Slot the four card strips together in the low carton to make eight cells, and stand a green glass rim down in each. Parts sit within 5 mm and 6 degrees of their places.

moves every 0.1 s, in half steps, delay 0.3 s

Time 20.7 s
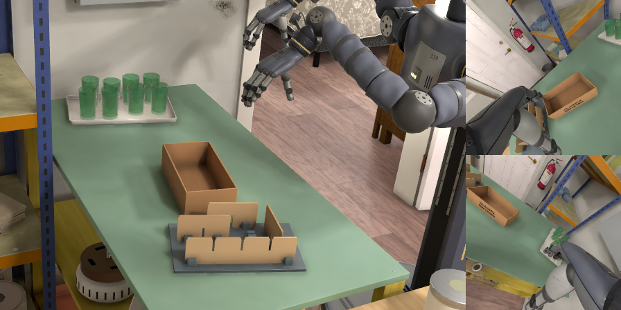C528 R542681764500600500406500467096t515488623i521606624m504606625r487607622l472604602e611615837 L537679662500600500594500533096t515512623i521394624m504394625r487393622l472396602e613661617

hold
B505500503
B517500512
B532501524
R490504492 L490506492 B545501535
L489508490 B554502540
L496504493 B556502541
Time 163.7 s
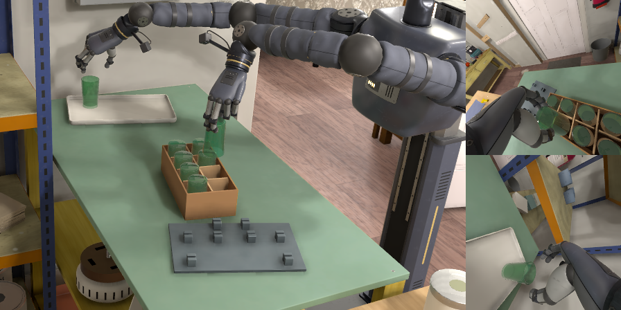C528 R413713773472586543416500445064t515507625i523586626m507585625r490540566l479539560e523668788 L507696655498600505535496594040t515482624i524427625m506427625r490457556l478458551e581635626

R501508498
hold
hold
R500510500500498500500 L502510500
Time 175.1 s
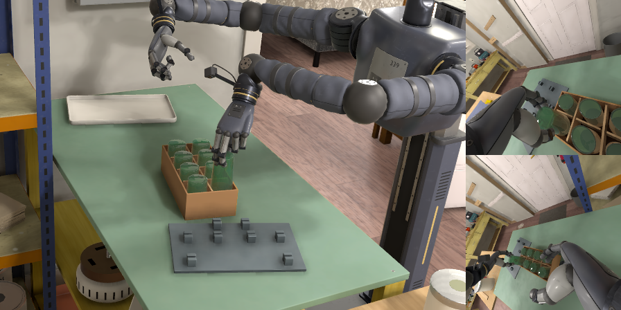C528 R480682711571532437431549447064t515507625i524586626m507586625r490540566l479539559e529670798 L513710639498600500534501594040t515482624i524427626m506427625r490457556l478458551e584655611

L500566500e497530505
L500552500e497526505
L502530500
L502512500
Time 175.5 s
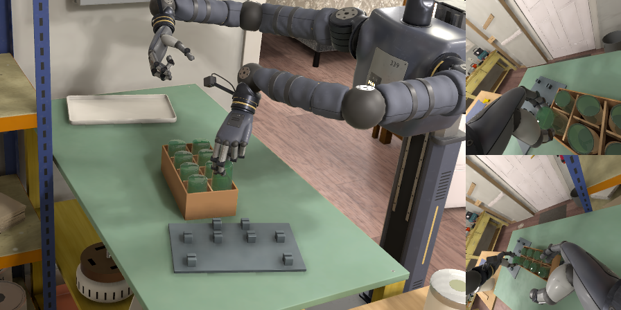C528 R480682711571532437431549447064t515507625i524586626m507586625r490540566l479539559e529670798 L513718639499600500534501594040t515482624i524427626m506427625r490457556l478458551e584659611

Lt502484497i498509498m500507498
L500500502t501495499i499503499m500502499
R500500500 Lt500501500i500499500m500499500
L500500500t500502500i501498500m500498500
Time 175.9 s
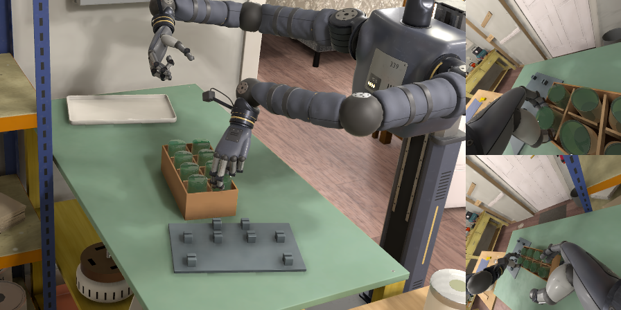C528 R480682711571532437431549447064t515507625i524586626m507586625r490540566l479539559e529671798 L513726639498600500534501594040t515482624i524427626m506427625r490457556l478458551e583663611

L500494500t500503500i500497500m500497500
L502470500t500504500i500496500m500496500
L505442503t500506500i500493500m500493500r500500503l500502504
L519420510t500503500r500501503l500501503
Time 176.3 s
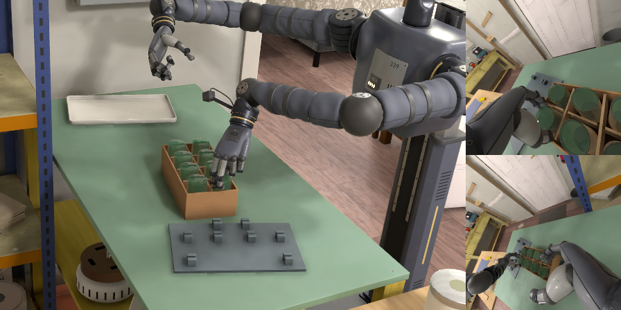C528 R480682711571532437431549447064t515507625i524586626m507586625r490540566l479539559e529671798 L513726639499600500534501594044t515484624i524425626m506425625r490457556l478458551e583663612

L533410519r500502507l501502506e511446487
L540416521r500501504l501500503e512442489
L536432520500500500500r500501503l500500503e511438495
L521462511r500500502l500500502e506458501
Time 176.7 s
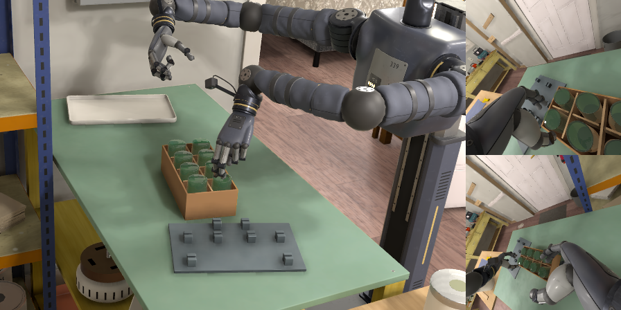C528 R480682711571532437431549447064t515507625i524586626m507586625r490540566l479539559e529671798 L516713640498600500534501594056t515489624i524418626m506419625r490458559l478459554e585655610

L507486504r500500502
Lr500500502
Lr500500502l501500501
hold
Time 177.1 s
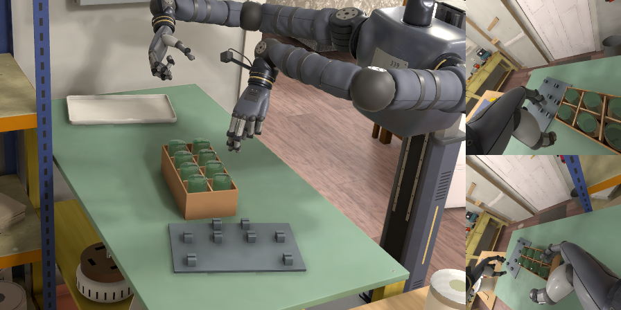C528 R480682712571532437431549447064t515507625i524586626m507586625r490540566l479539559e529670798 L522701644498600500534501594056t515489624i524418626m506418625r490459563l478460558e586646609

hold
Lr500500501l500501501
hold
L500502500
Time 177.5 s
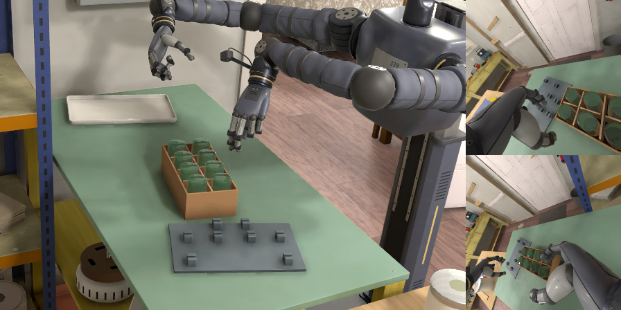C528 R480682711571532437431549447064t515507625i524586626m507586625r490540566l479539559e529670798 L522701644498600500534501594056t515489624i524418626m506418625r490459565l479460559e586646609

hold
hold
hold
hold
hold
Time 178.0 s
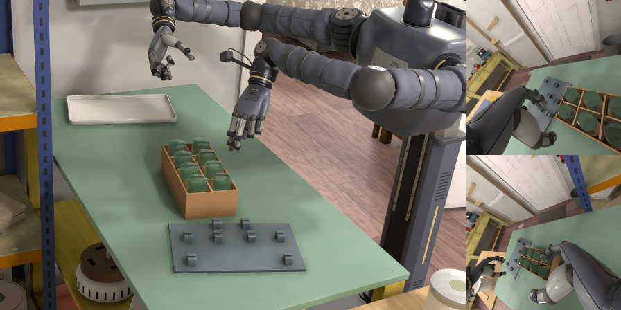C528 R480682711571532437431549447064t515507625i524586626m507586625r490540566l479539559e529670798 L522701644498600500534501594056t515489624i524418626m506418625r490459566l478461560e586647609

hold
hold
hold
hold
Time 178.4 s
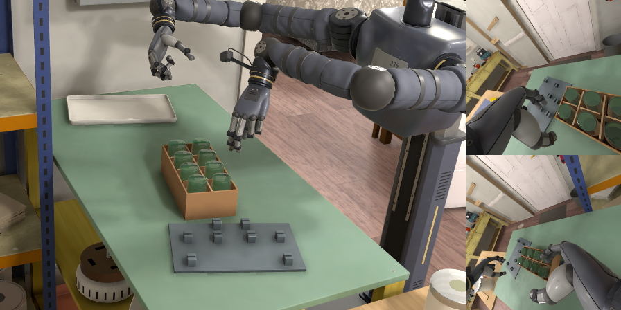C528 R480682711571532437431549447064t515507625i524586626m507586625r490540566l479539559e529670798 L522701644498600500534501594056t515489624i524418626m506418625r490460566l478461560e586647609

hold
hold
hold
hold
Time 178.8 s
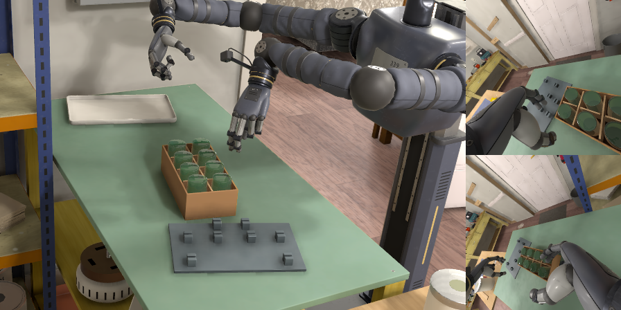C528 R480682711571532437431549447064t515507625i524586626m507586625r490540566l479539559e529670798 L522701644498600500534501594056t515489624i524418626m506418625r490460566l478461560e586647609

done
